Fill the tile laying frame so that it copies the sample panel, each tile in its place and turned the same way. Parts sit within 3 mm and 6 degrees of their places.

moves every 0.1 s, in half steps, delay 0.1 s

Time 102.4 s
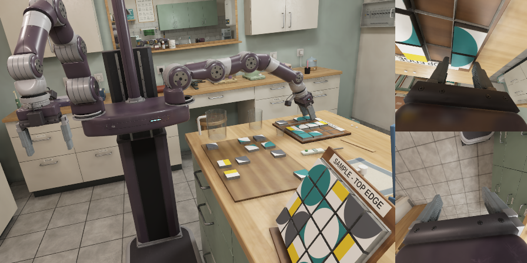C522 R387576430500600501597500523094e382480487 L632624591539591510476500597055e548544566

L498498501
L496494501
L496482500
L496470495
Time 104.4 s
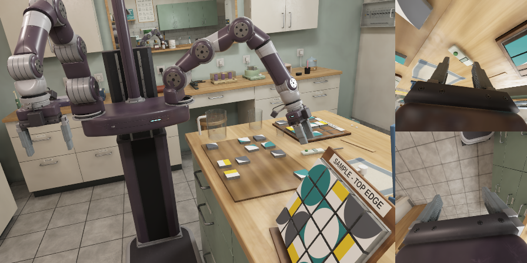C522 R387576430500600501597500523094e382480487 L597617502531592474567499574054e539509527

L440500356498546501500
L440502358498546501500
L445506369498544501500
L451510384498538501500
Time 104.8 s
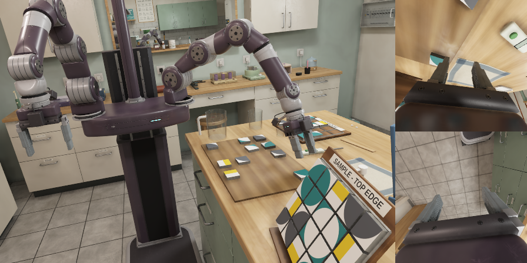C522 R387576430500600501597500523094e382480487 L583618470519592465589499545054e534511512

L462512414498528501500
L473510442498520501500
L487506471
L493502488497504499500
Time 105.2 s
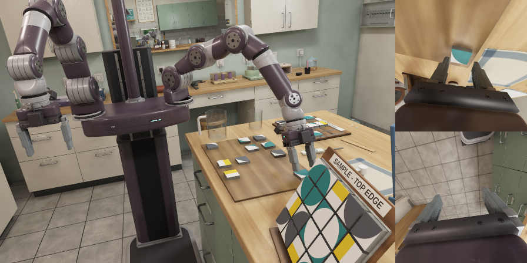C522 R387576430500600501597500523094e382480487 L577620453511592462596500528054e532516502

hold
hold
L500496500498500501500
hold
